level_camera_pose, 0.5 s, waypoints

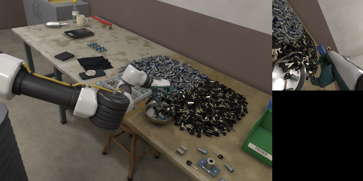R 201 583 798, 48 87 -15, 78 -34 52, 30, tips 15 14 125, 15 76 126, 6 44 74, -10 40 66, -21 39 59. Camera 715, 6 56 82, 99 -10 0
R550646449548587485578466552030t500500500i500500500m500500500r500500500l500500500

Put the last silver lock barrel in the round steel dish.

R550644450547587485579467552029t499503500
